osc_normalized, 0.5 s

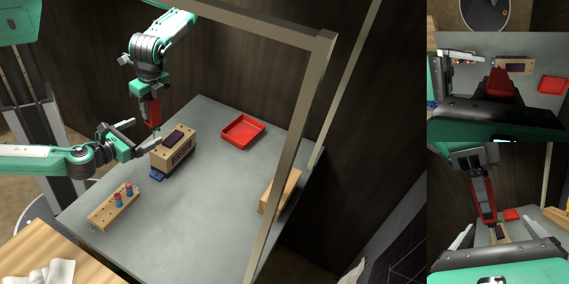R 353 331 243, -39 91 -12, 92 39 0, 110. L 315 370 279, -2 0 -100, -39 92 0, 42. Camera 1068 178 903, -63 34 -70, 43 90 6

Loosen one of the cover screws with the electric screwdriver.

[0.000, 0.000, 0.000, 0.000, 0.000, 0.000, -1.00, -0.007, 0.007, -0.086, 0.000, 0.000, 0.000, 0.42]
